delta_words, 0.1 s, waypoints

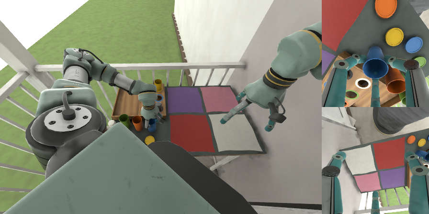R 293 361 240, 0 100 0, -75 0 66, 142, tips 0 -82 147, 71 41 147, -71 41 147. L -56 614 358, 0 100 0, -31 0 -95, 48, tips 0 31 146, 27 -16 146, -29 -16 146. Base. Head 41 53. Camera 702, 0 80 60, 100 0 0

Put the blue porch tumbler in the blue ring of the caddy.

R tipaway 0 L up 4 tipaway 0 close 14t500487496i483509493m517509494 B500500499 E499500
